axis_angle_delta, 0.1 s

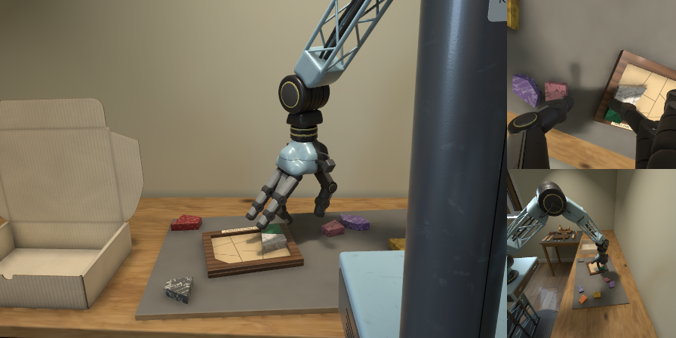R 702 238 87, -1 2 -100, -46 89 2, 60, tips 0 -43 175, 30 123 158, 0 40 178, -30 120 161. Base. Camera -297 301 544, 94 4 -33, 3 -100 -5

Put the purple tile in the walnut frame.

position: 3.2 -5.7 -0.5; rotation: 0.02 0.02 1.00 16.0; gripper: 6.0; thumb: 0.0 0.0 0.0; index: 0.0 0.1 -0.1; middle: 0.0 0.0 0.0; ring: 0.0 0.5 -0.5
base: 0.0 0.0 0.0
